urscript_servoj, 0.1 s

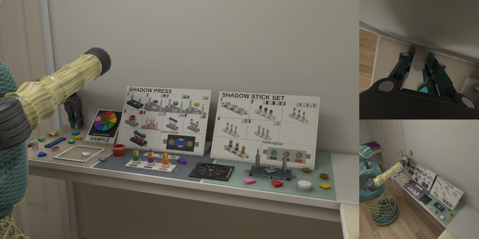R joints 106 -22 66 68 -75 -61 60, 670 473 34, 20 12 -97, 44 -90 -2, 30. Torso joints 575. Base. Camera -273 -1293 584, 67 69 -27, 71 -70 -1
servoj([1.8522, -0.3783, 1.1448, 1.1923, -1.3061, -1.0619, 1.0552])
rq_move(186)
set_torso([0.575])
set_base([0.000, 0.000, 0.0000])

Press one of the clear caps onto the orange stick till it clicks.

rq_move(229)
set_base([0.000, 0.000, -0.0003])
